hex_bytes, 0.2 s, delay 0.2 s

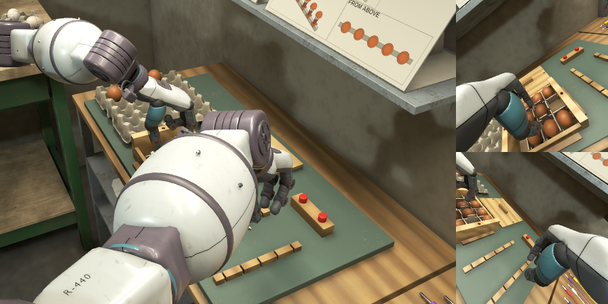R 77 626 702, 0 100 0, 62 0 78, 19, tips 21 38 153, 30 78 155, 6 77 155. L -113 665 968, 0 100 0, -88 0 -47, 25, tips 21 -27 153, 22 -89 155, 9 -55 92. Base. Camera 801, 1 58 81, 100 -2 0

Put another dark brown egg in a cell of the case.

800800800800800800D618008008008008008008008008005BF73E802803801840CA6800800800800800800800800800800800800
